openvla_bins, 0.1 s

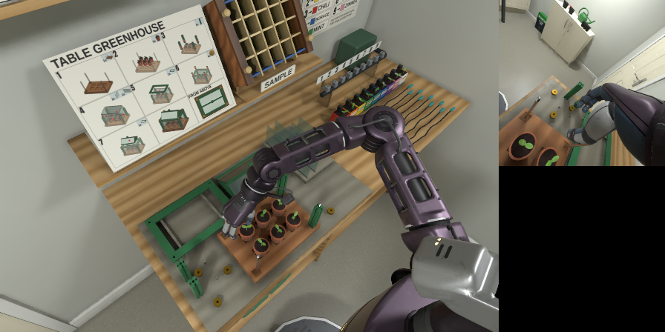R -22 161 777, -1 60 80, -76 52 -40, 39, tips 12 13 105, 20 65 106, 5 65 105, -8 34 55, -18 33 50. Base. Camera 926, 2 -60 -80

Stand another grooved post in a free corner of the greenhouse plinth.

112 134 125 128 128 128 123 128 128 128 128 128 128 128 128 128 128 128 128 128 128 128 128 128 128
